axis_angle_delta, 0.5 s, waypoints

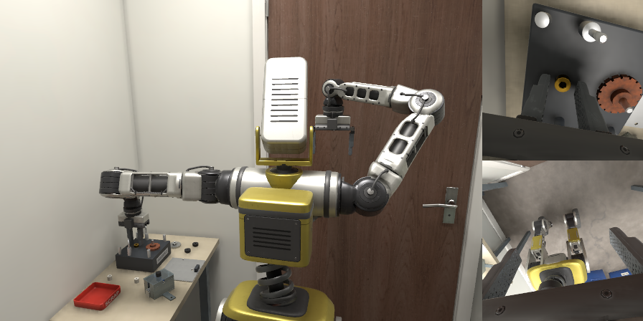R 322 -113 465, 0 0 -100, 0 -100 0, 110. L 227 632 83, 0 0 -100, 5 -100 0, 32. Base. Camera -868 -159 707, 93 29 -23, 29 -96 -2

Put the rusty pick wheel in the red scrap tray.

left position: 0.2 -5.0 3.9; gripper: 3.7
base: 0.0 0.0 0.0
